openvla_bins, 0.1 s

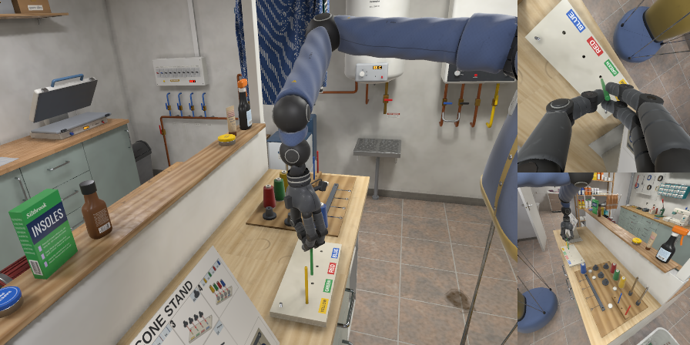R 136 190 984, 17 92 35, 48 23 -85, 0, tips 0 -9 176, 15 12 178, -15 6 176. Base. Camera 1600, -7 -92 -39

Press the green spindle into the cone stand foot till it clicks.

129 131 130 128 128 128 0 128 128 128 128 128 128 128 128 128 128 128 128
